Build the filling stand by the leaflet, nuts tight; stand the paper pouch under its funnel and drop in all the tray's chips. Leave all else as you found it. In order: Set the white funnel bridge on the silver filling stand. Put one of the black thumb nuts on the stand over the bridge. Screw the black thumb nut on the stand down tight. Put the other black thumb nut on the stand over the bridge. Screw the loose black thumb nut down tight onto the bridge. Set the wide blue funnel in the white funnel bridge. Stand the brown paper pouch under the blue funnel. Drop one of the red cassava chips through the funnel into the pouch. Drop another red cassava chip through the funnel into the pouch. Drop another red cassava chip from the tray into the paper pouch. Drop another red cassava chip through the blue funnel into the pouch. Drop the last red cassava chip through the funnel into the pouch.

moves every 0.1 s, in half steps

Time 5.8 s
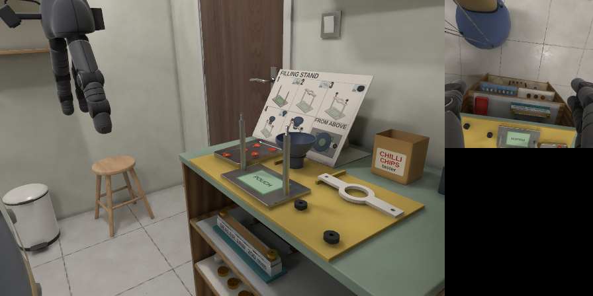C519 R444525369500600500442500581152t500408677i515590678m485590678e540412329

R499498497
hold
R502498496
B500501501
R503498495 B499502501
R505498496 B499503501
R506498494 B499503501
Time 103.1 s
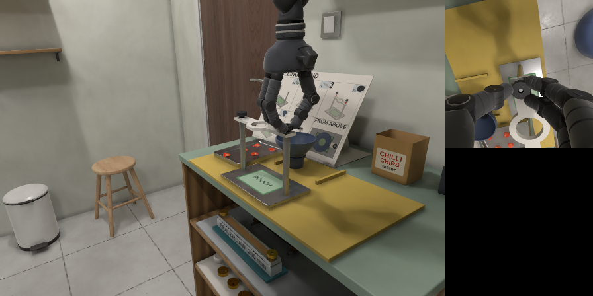C519 R535547412500600500402500483017t500480676i515520678m485519677e530427308

R495496497500596500500e510528498
R495496497500596500500
R495496497500596500500e507524499
R495496497500596500500
R494496499500594500500e506524501
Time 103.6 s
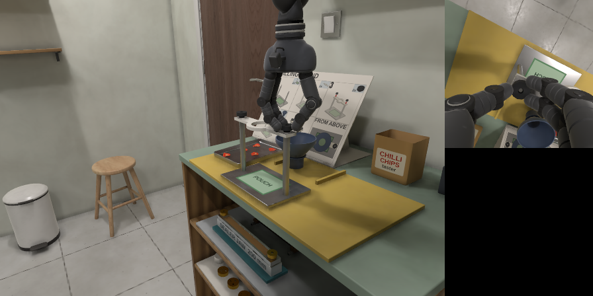C519 R535547411500600500426500567017t500480676i515520678m485519677e532434306

R494496499500594500500
R494496499500596500500e506522501
R493496501502596501500
R493496501502596501500
R493496501500596500500e504520502
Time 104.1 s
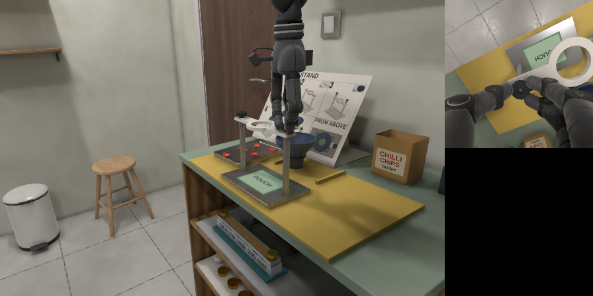C519 R535547411501600500506500600017t500480676i515520678m485519677e534439305

R495496502499596502500
R495496502500578500500
R496496500500540500500
hold
hold
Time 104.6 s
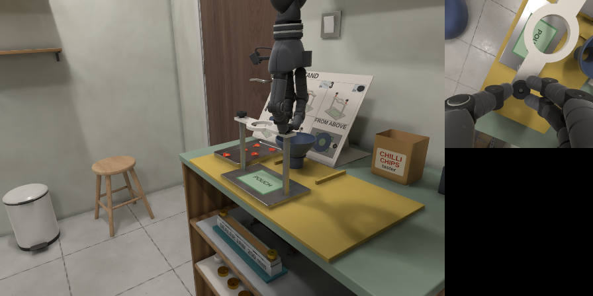C519 R534547411500600500557500582017t500480676i515520678m485519677e535442305

R497496501500498500500t500507498i500495498m500496499e497492505
R497494501500494500500t500503499i500498499m500499499e495484504
R496494500500486500500t500499500i500501500m500501500e496488503
R497494501500472500500t500498500i500502500m500502500
R497492501501444498500t500497500i500503500m500503500
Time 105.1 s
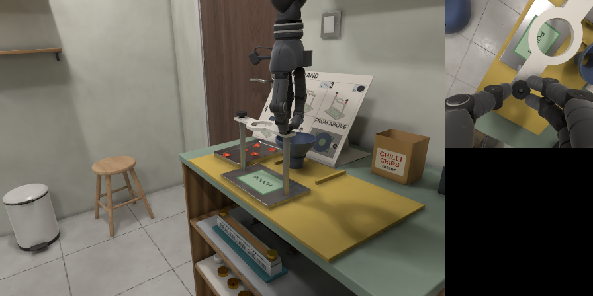C519 R534547411500600500547500588021t500478677i515521678m485521678e534439306

R498492499501420498500t500496500i500504500m500504500e496486503
R499494497500408500500t500495500i500505500m500506500e495480502
R498494499500404500500m500504500
R498498499500404500500i500502500m500502500
R500496500501406498500e494486506
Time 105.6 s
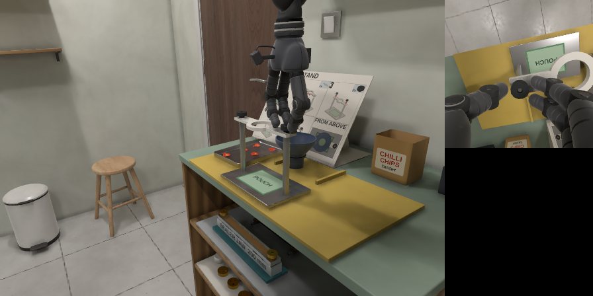C519 R535546411500600500466500594032t500472677i515527678m485527678e533434306

R500496500501404498500
R497496501498404499500
R497496501498406499500e492482511
R499496502501406498500
R497496501501402498500e491478509
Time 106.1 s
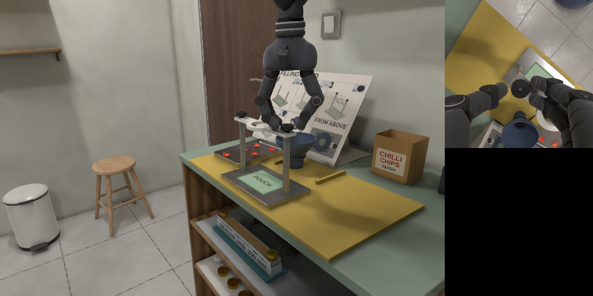C519 R535546412500600500405500532032t500472677i515527678m485527678e530428307

R497496501500402500500
R496496503500402500500
R497498501501400498500e489480512
R497496501501402498500
R495494502500400500500
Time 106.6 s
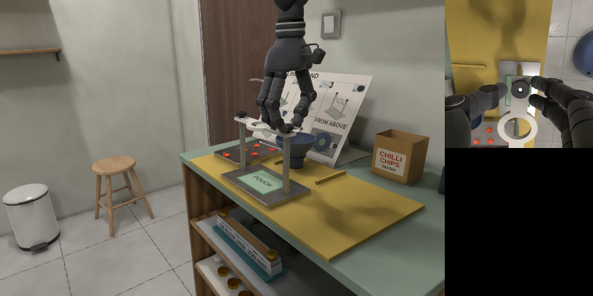C519 R535546412500600500418500443032t500472677i515527678m485527678e527421309

R495496502500400500500e486476518
R496496500501402498500
R496496500501402498500
R496496500501400498500e482474517
R496498500500400500500
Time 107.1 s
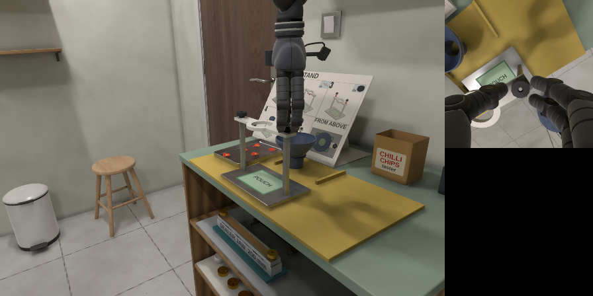C519 R535546412499600500498500400032t500472677i515527678m485527678e523413313

R494496499500400500500
R495496497501400498500
R496494498501428498500
R496496498500470500500
R498498499500494500500
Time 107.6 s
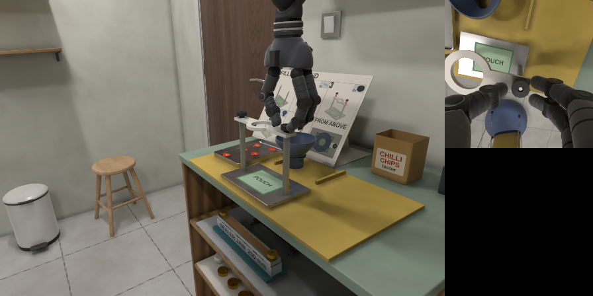C519 R534546412499600500563500423032t500472677i515527678m485527678e519407315

hold
Rt500502500i500498500m500499500
R496498500t500505500i500495500m500491500
R494502499t500505500i500495500m500490500
R496504500t500505500i500495500m500496500e512524502
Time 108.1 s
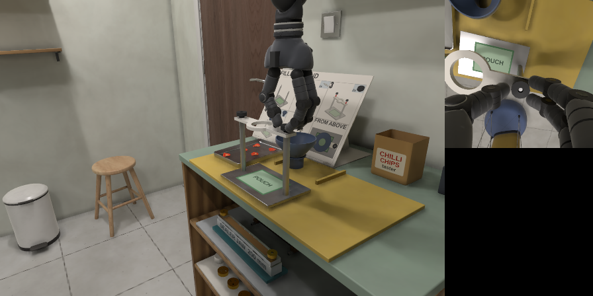C519 R534546412499600500563500423024t500476677i515523678m485521678e519407315

Rt500505500i500495500m500501500e516528500
R497498501500504500500t500502499i500498499m500498499e514528499
R496498500500506500500t500505498i500496499m500494499e513526498
R497498501500520500500t500508496i500493497m500491497e513526498
R497498501500540500500t500509496i500492497m500491497
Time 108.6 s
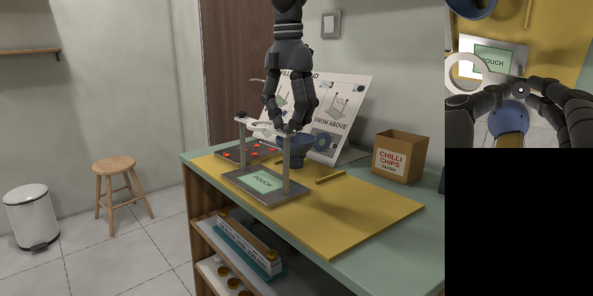C519 R534547412499600500557500418020t500478676i515521678m485520678e522413313

R497498501500564500500t500509497m500491497
R498496499500586500500
R498496499500598500500
R500496500500600500500e515534497
R498496499500598500500
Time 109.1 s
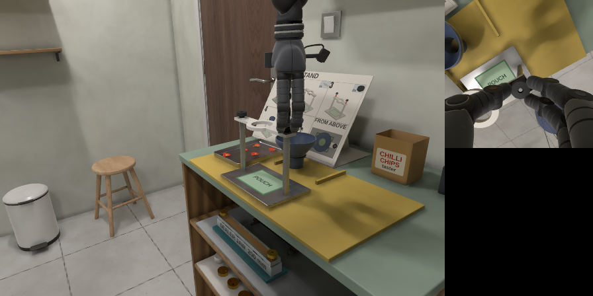C519 R535547412499600500483500401019t500478676i515521678m485520678e527420310

R498496499500600500500e513530498
R498496499500600500500
R498496499500600500500
R497496496500600500500e511530497
R497496496500600500500
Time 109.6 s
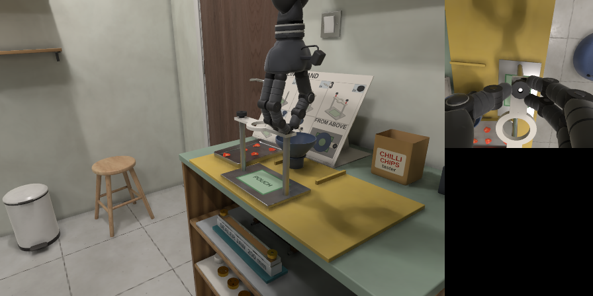C519 R535547412500600500410500456019t500478676i515521678m485519678e530428308

R497496496499598502500e510530498
R495496497499596502500
R495496497500596500500e507524499
R495496497500596500500
R495496497500592500500
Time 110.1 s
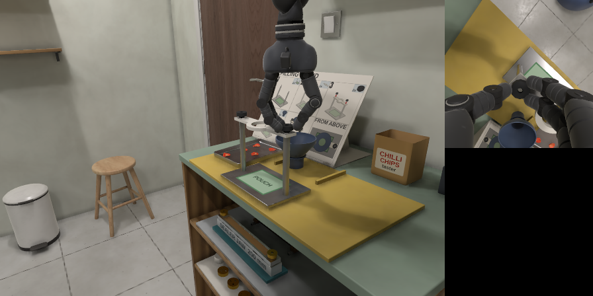C519 R535547412500600500410500545019t500478676i515520678m485519678e532434306

R495496497500562500500e504516500
R495496497500526500500
hold
hold
R496496500500518500500e494484508
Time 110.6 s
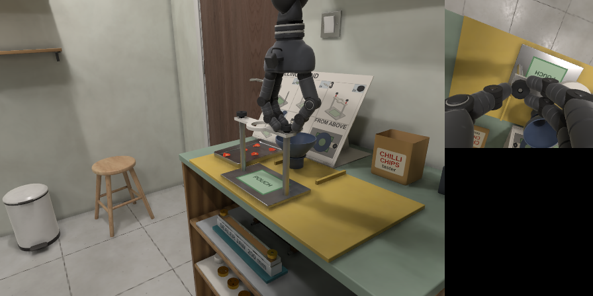C519 R535547411501600500427500568019t500478676i515520678m485519678e533435306

R496496500500536500500t500516494i500489497m500487496e494484508
R496496500500544500500t500525489i500483494m500481493
R496496498501546503500t500523489i500484494m500482493e501506503
R496496498502546501500t500525488i500483493m500482492e495488504
R494496499500546500500t500522490i500485494m500484494e494486508
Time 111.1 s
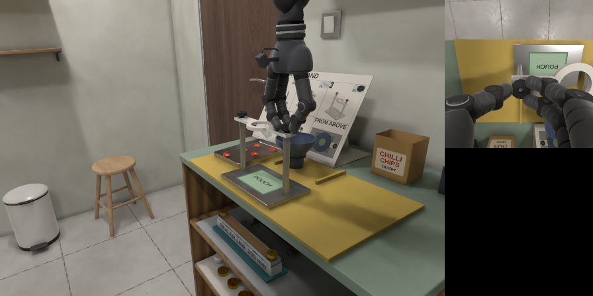C519 R535547411500600500459500591016t500480676i515519677m485517677e532431306

R493496501500546500500t500523490i500484494m500483494
R495496502500546500500t500522491i500486495
R496496500500546500500t500523490m500482493
R497496501500546500500t500524489i500485494m500481492e503512504
R497496501500546500500m500480492
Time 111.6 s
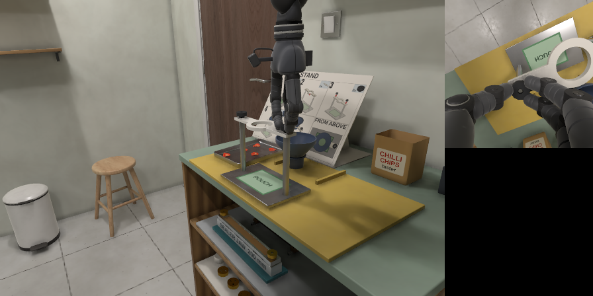C519 R535547411500600500501500600015t500480676i515517677m485518678e532433306

R497496501500544500500e499500506
R497496501500528500500
hold
hold
R498496499500516500500
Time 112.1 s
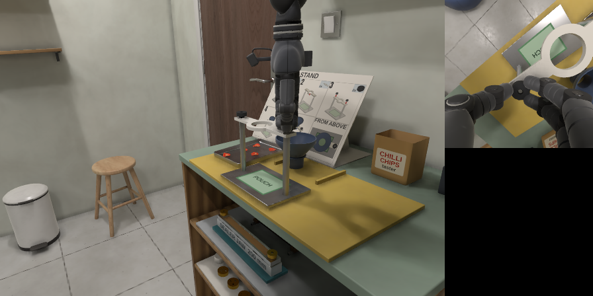C519 R534547411500600500521500598015t500480676i515516677m485518678e532432307

R498496499500528500500
R498496499500534500500
R498496499500532500500e501506503
R498496499500522500500i500487495m500479491
hold
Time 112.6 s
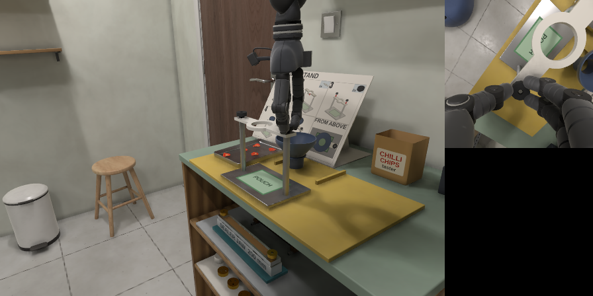C519 R534547411500600500544500590015t500480676i515516677m485519678e532433307

hold
Rt500518492i500491496m500483493
Rt500506498i500497499m500494498
Rt500499500i500501500m500501500
R501496498t500498500i500502500m500502500
Rt500497500i500503500m500503500
Rt500497500i500504500m500504500
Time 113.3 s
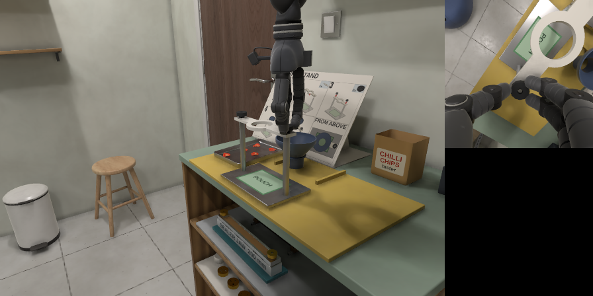C519 R534547411500600500545500589021t500476676i515519677m485522678e532433306

Rt500487500i500515500m500512500
Rt500480500i500524500m500519500
Rt500475501i500532500m500524500
Rt500474500i500529500m500526500
Rt500473500i500526500m500527500
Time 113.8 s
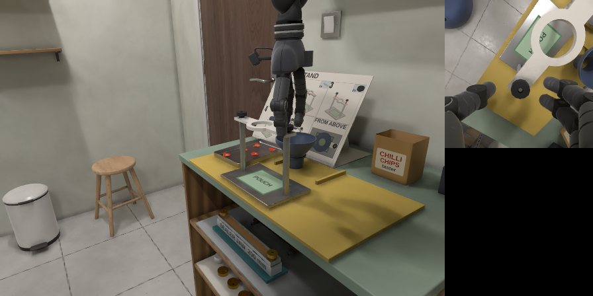C519 R535547411500600500545500589078t500449677i515551678m485548679e532433306

Rt500474499i500524500m500527499
Rt500479500i500520500m500523499
Rt500491500i500513500
Rt500494500
hold
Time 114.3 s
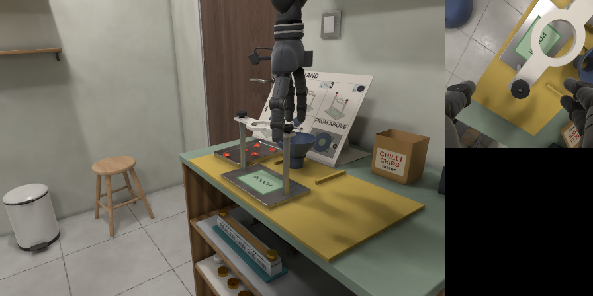C519 R535547411500600500545500589135t500422677i515579678m485579678e532433306

hold
hold
R496492503
R501470514e486470518
R510450532500498500500e477454535
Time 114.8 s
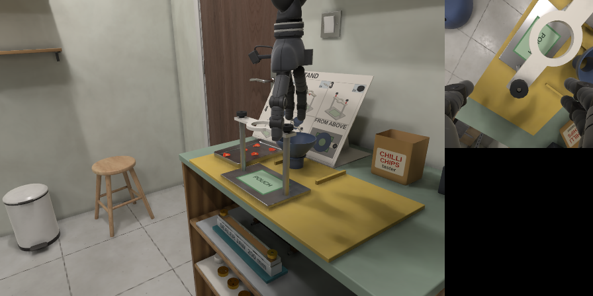C519 R535545412500600500545500589138t500419677i515579678m485579678e531430308

R521446563e470466565
R531462591500498500500e466490593
R536478606e459504610
R537492604501498498500
R533520595501496498500
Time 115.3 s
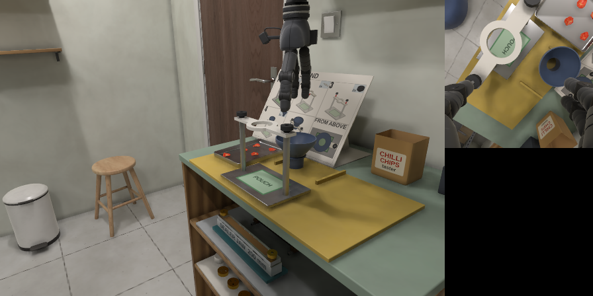C519 R544537436499600499543501590138t500419677i515579678m485579678e521426331

R526546587
R522564578502498496500
R520570569502498496500e458566595
R515568558e460568583
R509560546502498496500e467576571
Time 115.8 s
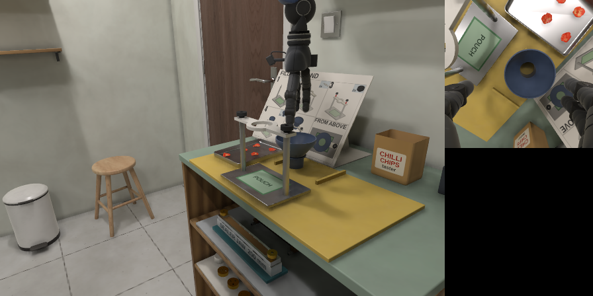C519 R551553457499600499541501591138t500419677i515579678m485579678e510441357

R505552528e478568549
R504544514e485550533
R500524504
hold
hold
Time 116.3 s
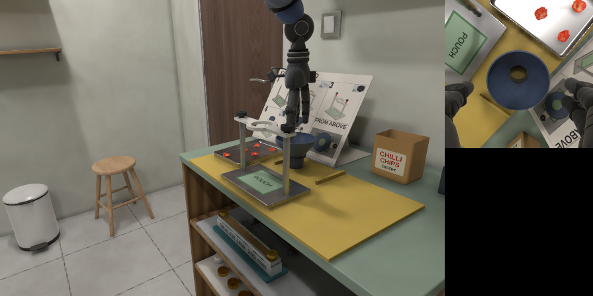C519 R552563461500600500541500591138t500419677i515579678m485579678e507450363

R496498498
hold
hold
R497498496
hold
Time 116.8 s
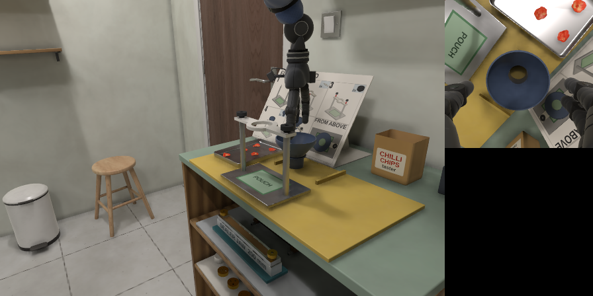C519 R552563461500600500541500591138t500419677i515579678m485579678e507450363

hold
hold
R494520499
R494542499
R496546500
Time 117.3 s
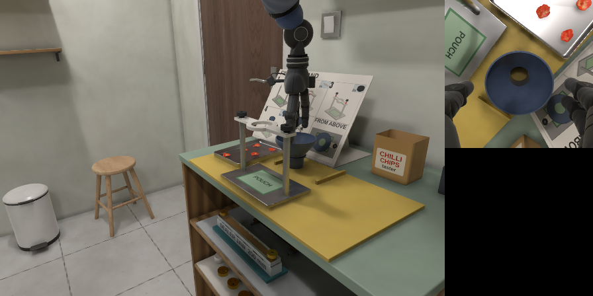C519 R552568461500600500541500591138t500419677i515579678m485579678e508453363

R497530501500500500500
R496514500
R496502498
hold
R496496498
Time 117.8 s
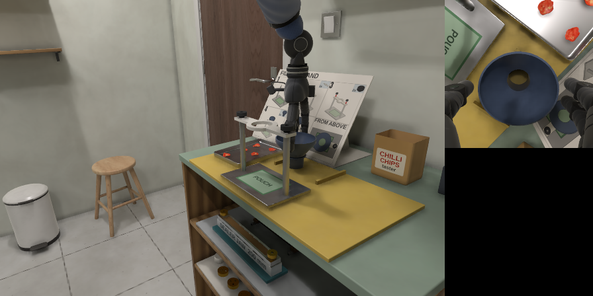C519 R552572461500600499541501591138t500419677i515579678m485579678e507456364

hold
hold
R496496498
hold
R496494498
hold
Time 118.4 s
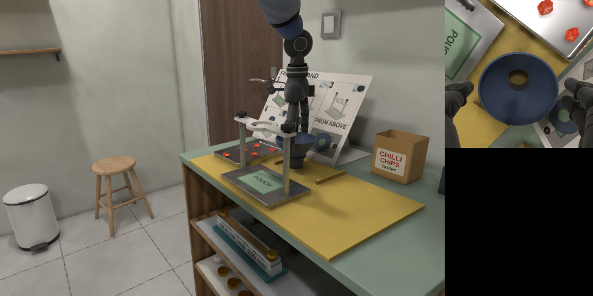C519 R552572461500600500541501591138t500419677i515579678m485579678e507456364

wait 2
Rt500507500i500496500m500495500
hold
Ri500496500m500495500
Ri500496500m500495500
Ri500496500m500494500
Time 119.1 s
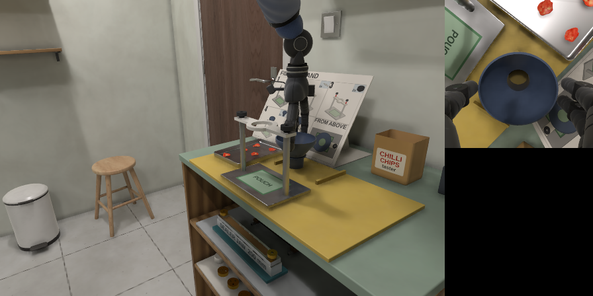C519 R552572461500600500541501591125t500426677i515574678m485572678e507456364

Rt500501500i500496500m500494500
Rt500503500i500496500m500494500
Rt500503500i500495500m500494500
Rt500503500i500495500m500494500
Rt500503500i500495500m500499500
Rt500499500i500495500
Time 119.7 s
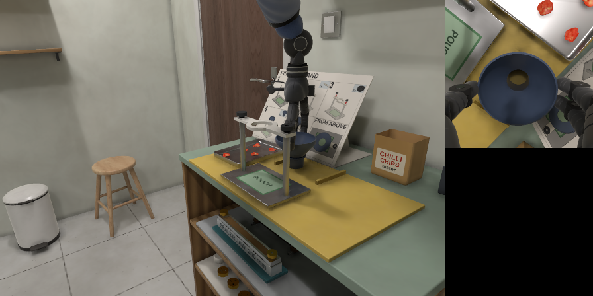C519 R552572461500600500541500591114t500429677i515566678m485566678e507456364

Ri500495500
Rt500502500i500499500m500498501
Rt500508501i500498501m500494501
Rt500513501i500494501m500491501
Rt500515501i500490501m500489501
hold
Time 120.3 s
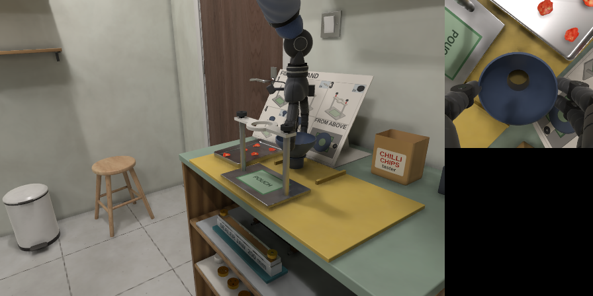C519 R552572461500600499541501591111t500431677i515564678m485565678e507456364

Ri500490500m500488500
R495484497
R493460496i500490500
R488430489
R476404478e507440479
R465392468e512430465
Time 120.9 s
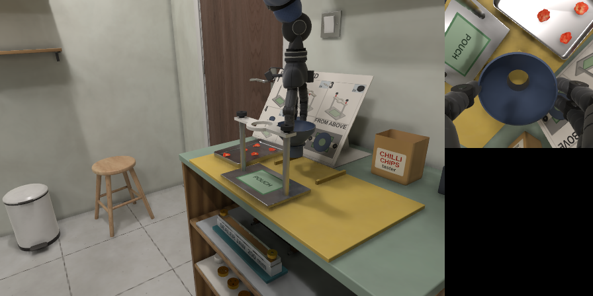C519 R550559459500600500541500591111t500430677i515563678m485565678e510446358

R457386461e514430457
R456390456e512434456
R456390456e508434455
R453402448e504428450
R450418437e504426441
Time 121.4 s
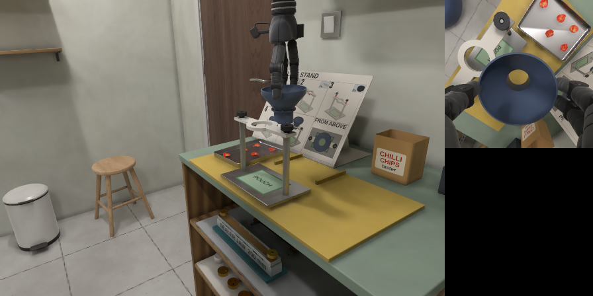C519 R539531447501600500541499591111t500430677i515563678m485565678e515424341

R442442430e511446438
R436470436e509458446
R441496450e503470465
R453514466e506492480
R470518479
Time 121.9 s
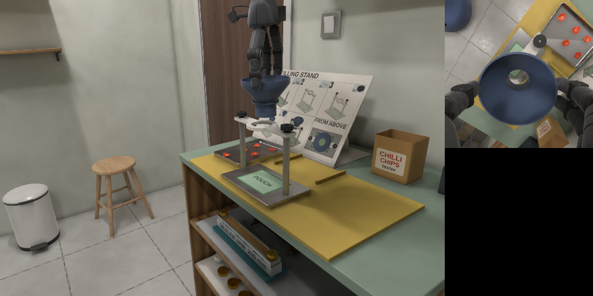C519 R524524433501600500540499591111t500430677i515563678m485565678e517412326

R486508492
hold
hold
hold
R496498500
R496504500
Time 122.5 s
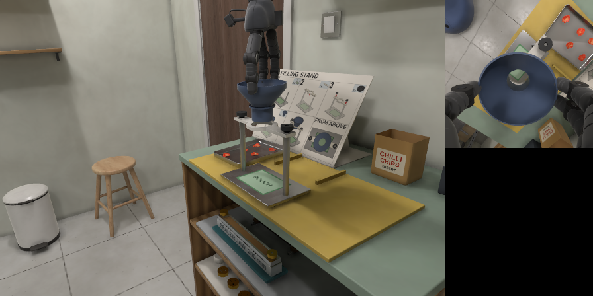C519 R523526432500600500540500591111t500430677i515563678m485565678e518413326

R496508500
R497508501500502500500
R497508501
R496508500
R496508500
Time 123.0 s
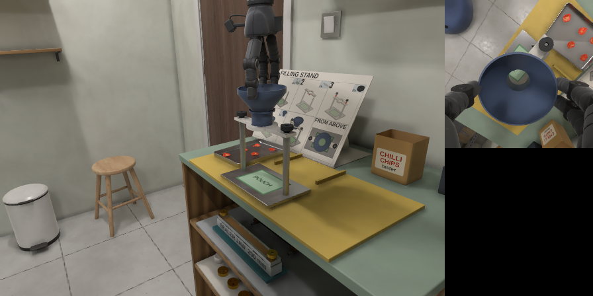C519 R523529432500600499541501591111t500430677i515563678m485565678e518415326

R496506500
R496506498
R496508498
R498508499
R497508501
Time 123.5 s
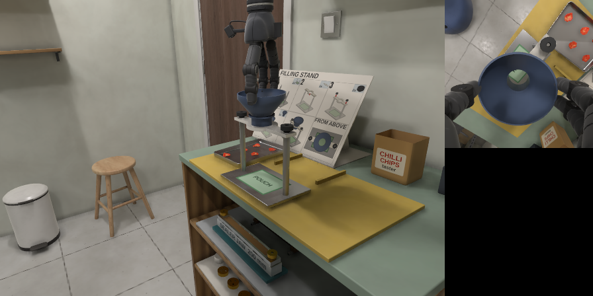C519 R523532432500600500541501591111t500430677i515563678m485565678e519417327

R496508500
R496508498
R496508498
R498508499
R497508501e498506508
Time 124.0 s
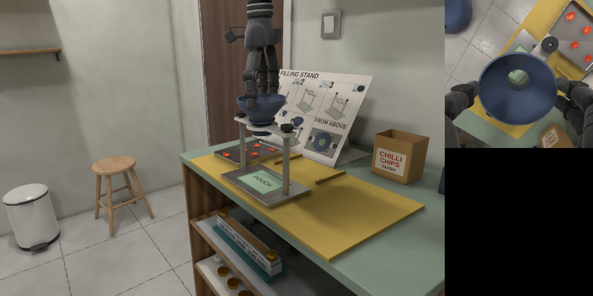C519 R523535432500600499541501591111t500430677i515563678m485565678e520418327

R496506500
R496506500
R496508498
R498506499
R498496499
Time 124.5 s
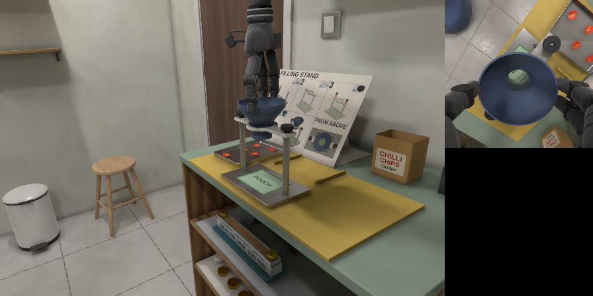C519 R523537432500600499541501591111t500430677i515564678m485565678e520419327

hold
hold
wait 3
R496498500
Rt500509502i500495502m500493502
Rt500497504i500506503m500499503
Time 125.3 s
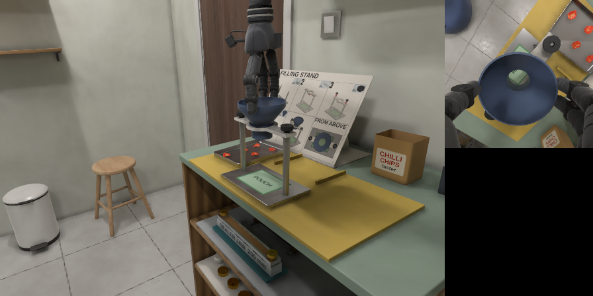C519 R523537432500600499541501591112t500430677i515564678m485565678e520419327

Rt500485502i500513502m500515502
Rt500479499i500524499m500519501
Rt500485498m500516499
Ri500512497m500510498
Rt500496498m500507498
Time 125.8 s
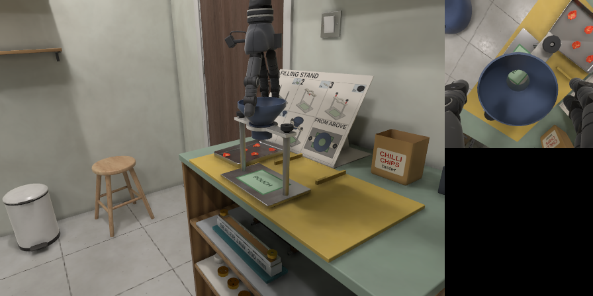C519 R523538432500600500541501591152t500410678i515589679m485585679e520419327

hold
R498494499t500502499i500497500m500498499
R510472498499496497500t500511500i500488500m500488500
R527448496498490492500t500513500i500488500m500488500
R558454493494478481500t500502500i500499500m500500501
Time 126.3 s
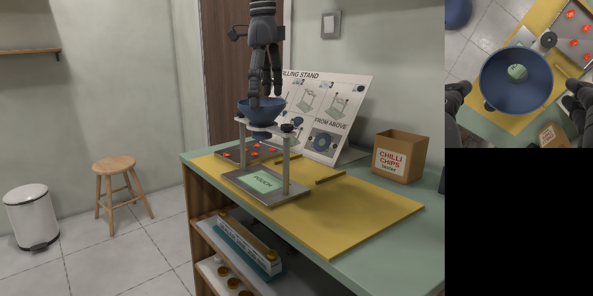C519 R526532432502600499538500592138t500418677i515579678m485579678e518416327

R587478490490466472500t500504501i500498501m500498501e471470530
R602506491489460465500t500501500i500498500m500497500e478484529
R606524493493460462500m500498499e492502519
R604538492497462464500t500502499m500499499e517532498
R601546493500464466500t500504500i500498500m500499500e537558481
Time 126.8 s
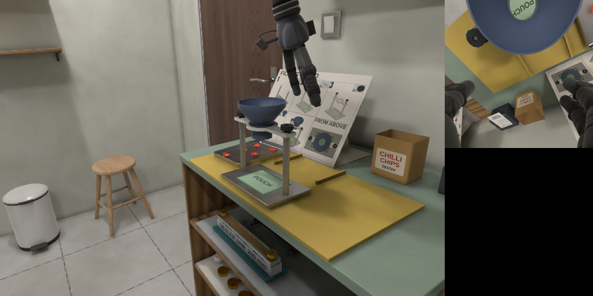C519 R554535430531595498504501600134t500421677i515577678m485578678e516413330

R598554491502466467500t500501500i500499500m500499500e557590462
R595560492505466466500t500502501i500497501m500498501e567614447
R594562494507464465500t500499500i500501500m500500499e564614432
R594560494509464466500e553596426
R589558495510466469500e548598423
